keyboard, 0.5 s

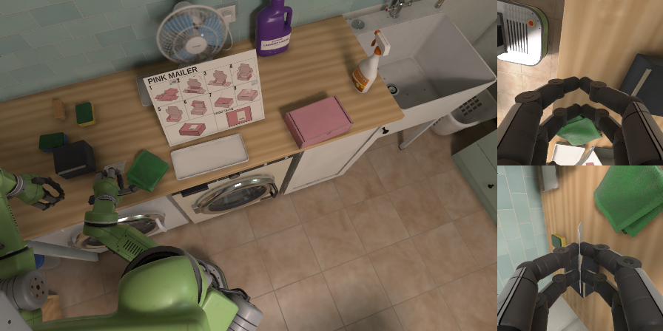R -438 944 330, -25 61 75, 20 79 -58, 0, tips 18 -6 146, 18 5 147, -18 5 146, -18 -7 146. L -621 962 263, 14 99 8, -51 0 86, 0, tips 19 5 146, 18 -8 146, -18 -5 146, -18 8 146. Base. Camera 2021, 2 93 36, 100 -2 0

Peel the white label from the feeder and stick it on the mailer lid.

B -10 -117 0.5
